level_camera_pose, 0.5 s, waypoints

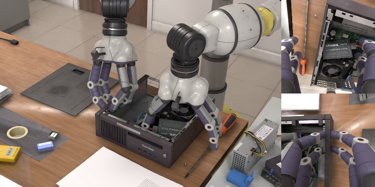R -75 849 1222, -1 93 -37, -84 19 51, 10, tips 29 -18 233, 29 18 233, -29 21 233, -29 -7 233. L 154 880 1119, 4 100 6, -94 2 33, 202, tips 29 115 235, 29 -115 234, -29 -116 235, -29 115 235. Camera 930, 1 55 84, 100 -2 0
R481712556499593463416519551010t500500500i500500500m500500500r500500500 L539720530504600506406502533202t500500500i500500500m500500500r500500500

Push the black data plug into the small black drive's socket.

R481712556500592462417521551000t500535480i501462482m501464483r501524489 L539721530505600506406502533201r500501500
